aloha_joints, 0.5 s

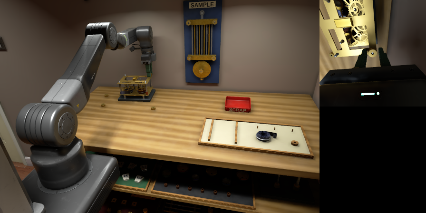R joints -3 76 17 0 87 89, 828 -33 123, 0 -1 -100, 100 6 0, 30. Torso joints 533. Base. Camera -379 -474 592, 84 28 -47, 27 -96 -8
[-0.044, 1.328, 0.293, -0.007, 1.515, 1.551, 0.27, 0.533, 0.000, 0.000, 0.000]

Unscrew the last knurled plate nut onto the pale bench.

[-0.042, 1.327, 0.294, -0.001, 1.514, 1.493, 0.00, 0.533, 0.000, 0.000, 0.000]
